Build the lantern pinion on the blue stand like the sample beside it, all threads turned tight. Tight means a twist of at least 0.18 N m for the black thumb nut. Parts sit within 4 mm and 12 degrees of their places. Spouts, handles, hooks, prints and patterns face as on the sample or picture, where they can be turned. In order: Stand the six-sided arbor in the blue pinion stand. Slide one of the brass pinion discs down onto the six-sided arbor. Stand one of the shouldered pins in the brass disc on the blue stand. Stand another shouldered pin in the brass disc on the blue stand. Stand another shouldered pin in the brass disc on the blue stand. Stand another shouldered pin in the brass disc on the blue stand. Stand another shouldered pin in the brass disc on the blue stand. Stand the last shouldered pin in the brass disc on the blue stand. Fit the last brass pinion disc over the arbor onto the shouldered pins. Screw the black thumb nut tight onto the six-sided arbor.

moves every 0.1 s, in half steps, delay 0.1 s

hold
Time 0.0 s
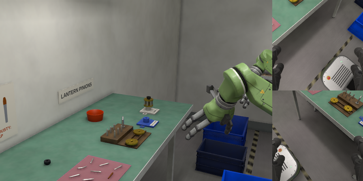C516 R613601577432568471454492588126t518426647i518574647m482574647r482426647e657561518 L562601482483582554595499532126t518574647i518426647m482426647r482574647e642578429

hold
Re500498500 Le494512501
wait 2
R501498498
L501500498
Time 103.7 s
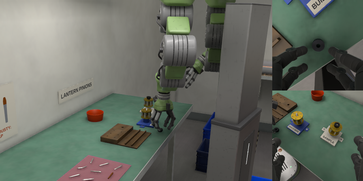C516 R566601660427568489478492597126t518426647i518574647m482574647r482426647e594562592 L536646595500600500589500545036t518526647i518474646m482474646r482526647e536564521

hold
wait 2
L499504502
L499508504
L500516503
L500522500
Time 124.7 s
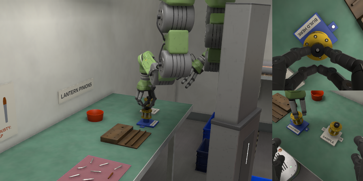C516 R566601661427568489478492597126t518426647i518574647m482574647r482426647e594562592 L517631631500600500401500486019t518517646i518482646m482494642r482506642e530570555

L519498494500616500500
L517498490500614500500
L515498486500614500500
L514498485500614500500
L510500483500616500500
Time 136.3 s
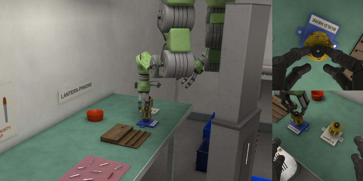C516 R565601661427568489478492597126t518426647i518574647m482574647r482426647e594562592 L512631627500600500498500400021t519519646i518482647m482482646r482518646e529561552

Li500499500m500504500r500496500
L500500497m500504500
Lm500504500r500496500
Lm500504500r500496500
Lm500504500
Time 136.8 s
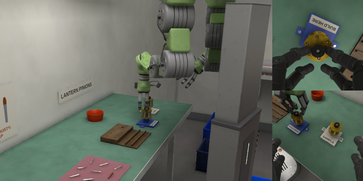C516 R565601661427568489478492597126t518426647i518574647m482574647r482426647e594562592 L512631627500600500498500400024t519520646i518480647m482487646r482513646e529561552

Lm500504500r500496500
Lm500504500r500496500
Lm500504500r500496500
Lm500505500r500496500
Lm500505500r500496500
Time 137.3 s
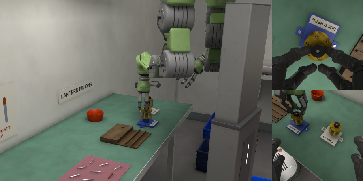C516 R565601661427568489478492597126t518426647i518574647m482574647r482426647e594562592 L512631627500600500498500400024t519520646i518480647m482493647r482507646e529561552

Lt500493498i500511496m500509496r500491496
Lt500480492i500530486m500527484r500473484
Lt500500501i500501500m500502500r500497500
Lt500489496i500518493m500519491r500482491
Lt500476488i500534481m500535476r500466477
L500498497500502500500t500467480i500545468m500545461r500456462
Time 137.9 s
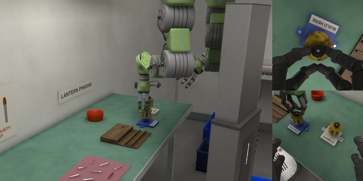C516 R565601661427568489478492597126t518426647i518574647m482574647r482426647e594562592 L512631627500600500497500400017t519517646i518484646m482496646r482505646e529561552

L501498498500512500500t500468481i500545469m500543462r500457463
L502498501500526500500i500545469m500544462r500456463
L502498504500536500500m500544463
L502498504500540500500r500457464
L503498502500538500500
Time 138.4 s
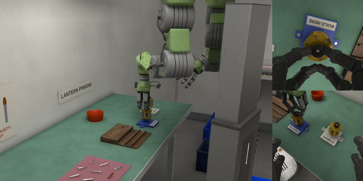C516 R565601661427568489478492597126t518426647i518574647m482574647r482426647e594562592 L512631628500600500475500403016t519516645i518484646m482496646r482505646e529562553

L503498502500532500500
L502498501500520500500
Le500508497
hold
hold
